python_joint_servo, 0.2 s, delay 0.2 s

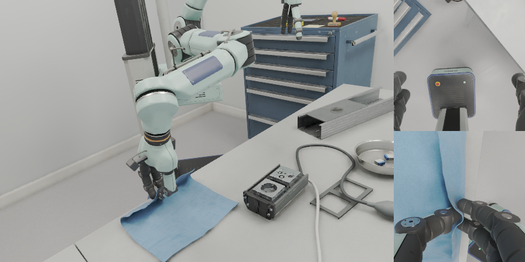R joints 60 69 -95 71 36 106 63, -42 -830 795, -17 19 -97, -64 72 26, 0, tips 0 -9 177, 15 6 179, -15 5 179. L joints -48 41 -12 83 -31 81 108, 522 -105 1027, 0 0 -100, 0 -100 0, 152, tips 0 92 177, 15 -91 178, -15 -91 178. Torso joints 457. Camera 109 -1501 1273, -4 90 -43, 99 -2 -13
right.servo_j([1.041, 1.206, -1.655, 1.238, 0.634, 1.857, 1.100])
right.gripper.move(0.000)
right.move_thumb(0.000, -0.009, 0.177)
right.move_index(0.015, 0.006, 0.179)
right.move_middle(-0.015, 0.005, 0.179)
left.servo_j([-0.840, 0.719, -0.214, 1.455, -0.550, 1.422, 1.893])
left.gripper.move(0.152)
left.move_thumb(0.000, 0.092, 0.177)
left.move_index(0.015, -0.091, 0.178)
left.move_middle(-0.015, -0.091, 0.178)
torso.move(0.457)

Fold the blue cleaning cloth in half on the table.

right.servo_j([1.059, 1.215, -1.654, 1.153, 0.590, 1.900, 1.144])
right.move_thumb(0.000, 0.004, 0.172)
right.move_index(0.015, -0.005, 0.175)
right.move_middle(-0.015, -0.004, 0.174)
left.servo_j([-0.840, 0.719, -0.214, 1.454, -0.550, 1.423, 1.892])
